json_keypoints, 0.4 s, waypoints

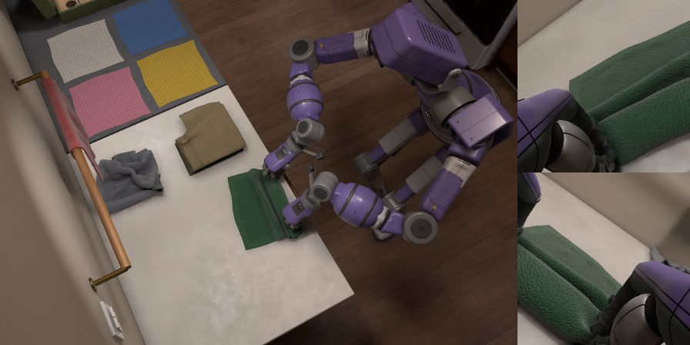R 574 -75 832, 17 3 -99, 99 0 17, 2, tips 16 33 125, 21 50 126, 4 51 126, -12 47 122. L 579 82 830, -16 -4 -99, -99 0 16, 0, tips 14 -44 123, 20 -53 125, 4 -49 124, -13 -46 121. Base. Camera 960 571 2415, -20 -39 -90, -89 46 0
{"right": {"points": [554.4, -78.6, 950.4, 563.2, -74.6, 830.3, 585.2, -74.5, 833.9], "thumb": [16.3, 33.3, 125.1], "index": [21.3, 50.2, 125.6], "middle": [3.9, 50.9, 125.7], "ring": [-12.3, 47.0, 121.6]}, "left": {"points": [599.0, 86.0, 948.0, 569.5, 81.7, 831.4, 589.3, 81.7, 828.1], "thumb": [14.4, -44.4, 123.4], "index": [20.4, -52.8, 125.3], "middle": [3.7, -49.2, 124.3], "ring": [-12.7, -46.5, 121.2]}, "base": [0.0, 0.0, 0.000]}

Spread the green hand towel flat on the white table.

{"right": {"points": [521.2, -79.3, 940.5, 552.3, -74.8, 824.2, 571.2, -74.7, 831.0], "thumb": [16.8, 51.9, 118.9], "index": [19.9, 39.0, 121.6], "middle": [3.9, 45.3, 123.2], "ring": [-12.3, 46.7, 121.5]}, "left": {"points": [576.5, 85.8, 948.4, 559.7, 82.0, 829.2, 579.6, 82.0, 828.1], "thumb": [16.1, -56.2, 118.8], "index": [19.9, -44.6, 122.1], "middle": [4.0, -46.5, 122.9], "ring": [-12.7, -46.6, 121.3]}, "base": [0.2, 0.0, 0.000]}
